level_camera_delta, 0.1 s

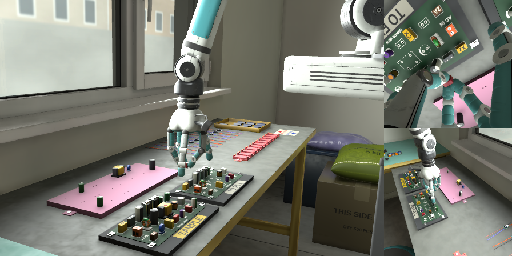R -6 288 1025, 0 100 0, -90 0 43, 6, tips 0 -11 146, 90 -29 144, 7 9 146, -6 9 147, -89 -29 145. Camera 348, 1 18 98, 100 -3 0

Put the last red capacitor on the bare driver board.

R561502499500500499494t500513493i500500500m494491494r507491494l500500500
